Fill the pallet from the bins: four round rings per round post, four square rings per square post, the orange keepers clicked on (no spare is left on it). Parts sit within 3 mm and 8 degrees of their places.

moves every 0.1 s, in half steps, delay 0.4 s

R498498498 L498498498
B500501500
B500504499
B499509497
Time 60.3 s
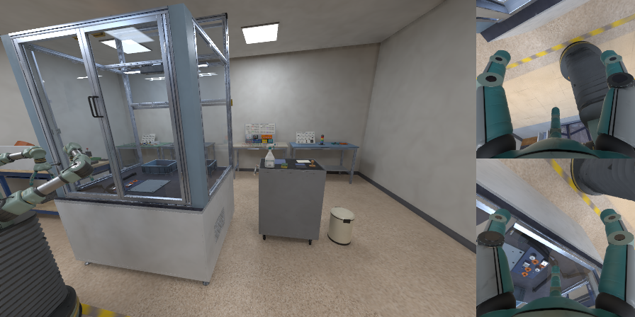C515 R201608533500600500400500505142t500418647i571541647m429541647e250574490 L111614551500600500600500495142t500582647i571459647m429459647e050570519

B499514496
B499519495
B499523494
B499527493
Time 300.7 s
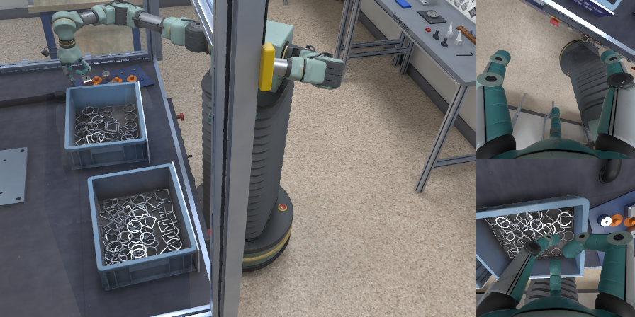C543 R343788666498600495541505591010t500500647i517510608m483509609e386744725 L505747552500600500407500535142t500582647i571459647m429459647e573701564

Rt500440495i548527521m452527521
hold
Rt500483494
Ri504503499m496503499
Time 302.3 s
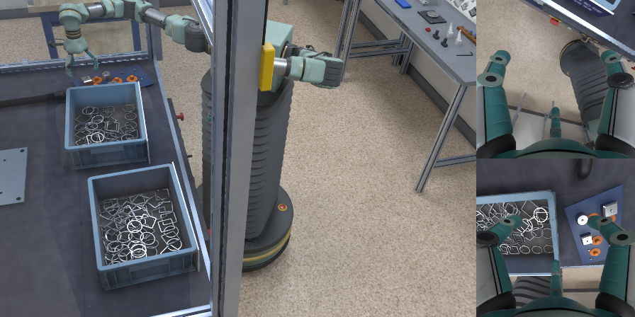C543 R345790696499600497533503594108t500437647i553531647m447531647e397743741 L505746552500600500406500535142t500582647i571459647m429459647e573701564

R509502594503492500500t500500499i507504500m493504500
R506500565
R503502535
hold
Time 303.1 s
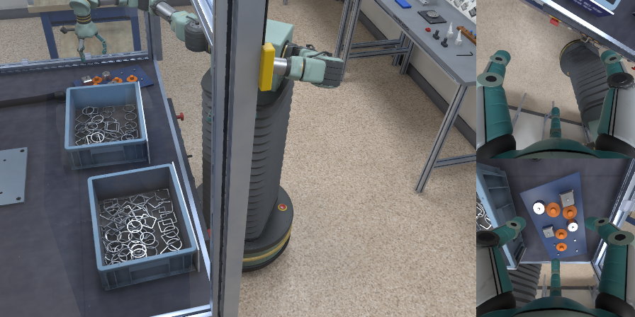C543 R346792724500600500526500597103t500440646i551530647m449530647e410741754 L505747552500600500406500535142t500582647i571459647m429459647e573701564

hold
hold
hold
hold
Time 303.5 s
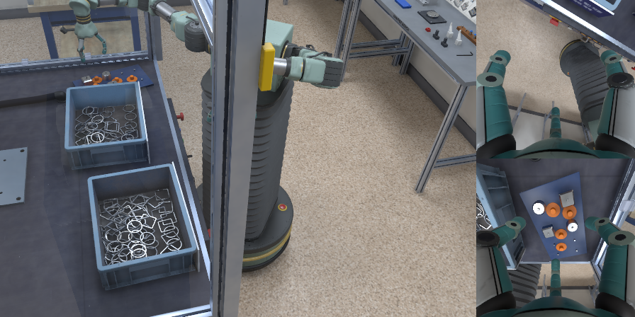C543 R346792724500600500526500597103t500440646i551530647m449530647e410741754 L505746552500600500407500535142t500582647i571459647m429459647e573701564

hold
R502498501
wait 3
R514510505500508500500t500510500i495497499m505497499
R526526512500520500500t500515500i491495499m509495499
R537540521500530500500i490494500m510494500
R542546524500536500500t500506500i489494498m511494498
R545548524500540500500t500505498i489494494m511494494e536546525
R546550525500540500500t500509493i490494491m510494491e537550523
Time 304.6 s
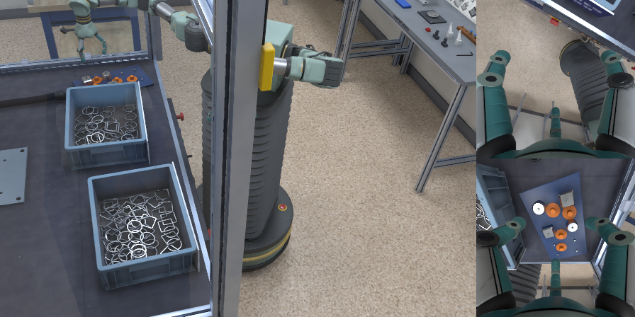C543 R348794725500600500531500595091t500448646i547527646m453527646e411742755 L505747552500600500406500535142t500582647i571459647m429459647e573701564

R547552524500540500500t500511489i489493488m511493488e543554523
R545550524500540500500t500512489i490494492m510494492
R545550524500540500500t500510493i491495495m509495495
R545550524500538500500i491495498m508495498
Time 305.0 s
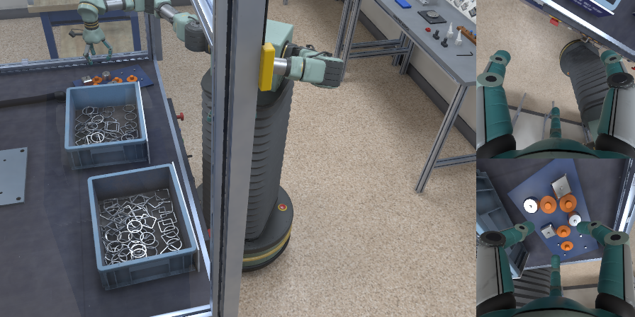C543 R355803728500600500551500586067t500457645i535521643m465520643e418751760 L505747552500600500406500535142t500582647i571459647m429459647e573702564

R541544521500534500500i495497499m505497499
R534538518500528500500t500503499i495497500m505497500e533520513
R522522511500518500500t500505499e517504508
Rt500503500i499500500m501500500
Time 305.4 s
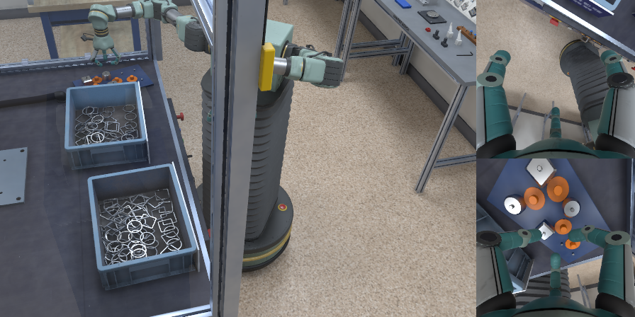C543 R364814733500600500573500568037t500472633i522513633m477513633e427759764 L505747552500600500406500535142t500582647i571459647m429459647e573701564

R504498501t500506498i495497497m505497497
Rt500502500i499500500m501500500
Rt500502499i495497498m505497498
Rt500500501i502501501m498501501
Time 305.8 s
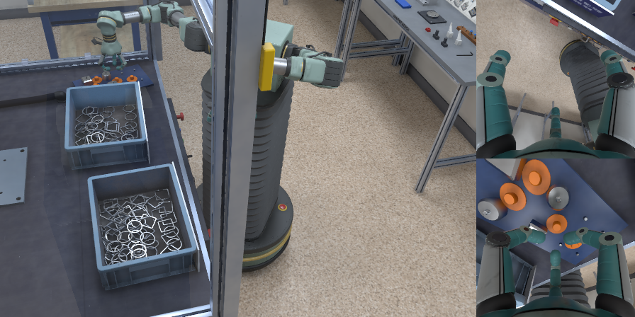C543 R368819735500600500582500558028t500476632i518510633m482510633e431761766 L505747552500600500406500535142t500582647i571459647m429459647e573702564

hold
hold
R503510502
R503524502
R503542502e501508498
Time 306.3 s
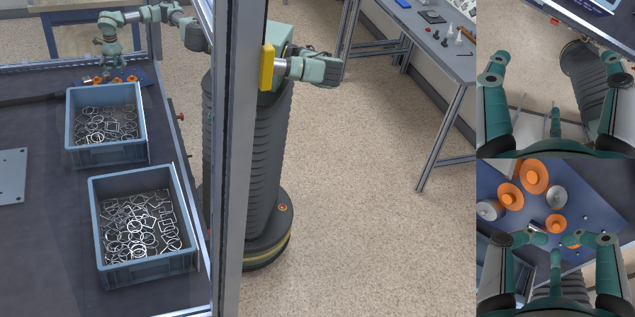C543 R368819735500600500582500558022t500479632i516509632m484509632e431761766 L505746552500600500406500535142t500582647i571459647m429459647e573702564

R503550502e498504499
R503550502e498502499
R503544500e495508496
R503534500e495506496
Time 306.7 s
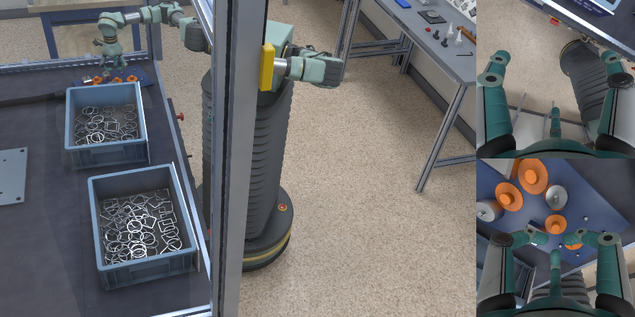C543 R368823736500600500582500558025t500479633i518510632m482510632e432763766 L505746552500600500406500535142t500582647i571459647m429459647e573702564

R503526500e495506496
R502516501e498500499
R502508501t500505500i497498500m503498500e496494499
Ri496498500m504498500e497494500
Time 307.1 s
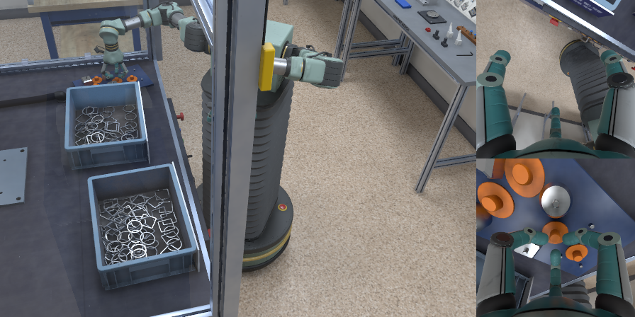C543 R368832736500600500582499558025t500479633i518510632m482510632e431764765 L505746552500600500406500535142t500582647i571459647m429459647e573702564

Rt500505500i496498500
Rt500504500i496498500m504498500
Rt500501498i497498498m503498498
Rt500506495i491494493m509495493
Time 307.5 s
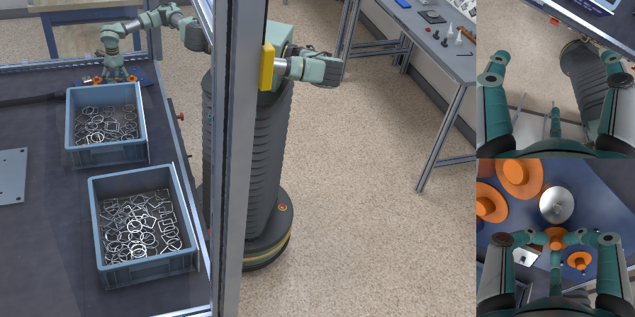C543 R368836736500600500582500558022t500481633i517509632m483509632e431763765 L505746552500600500406500535142t500582647i571459647m429459647e573702564

Rt500510492i485491488m515491488
Rt500512492i484491487m516491487
Rt500511493m515491489
R503492502i485492488
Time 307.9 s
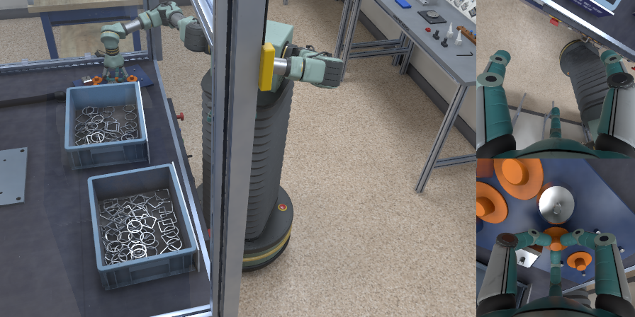C543 R368836736500600500582500558016t500484632i514508632m486508632e431763765 L505746552500600500406500535142t500582647i571459647m429459647e573702564

R502482504
R502456504
R504432505
R509416524
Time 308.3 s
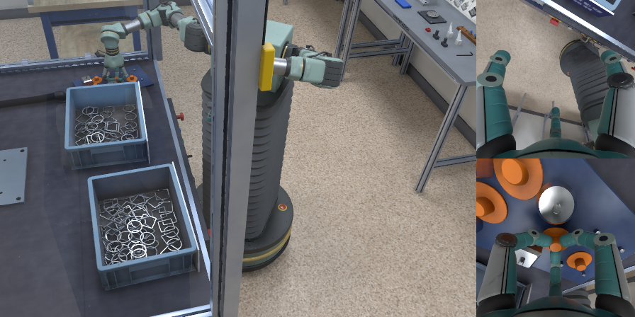C543 R368835736500600500582500558015t500485631i513507631m486508631e431763765 L505746552500600500406500535142t500582647i571459647m429459647e573702564

R517418551e528448519
R526448585e546464522
R530482606
R530504603e542464517
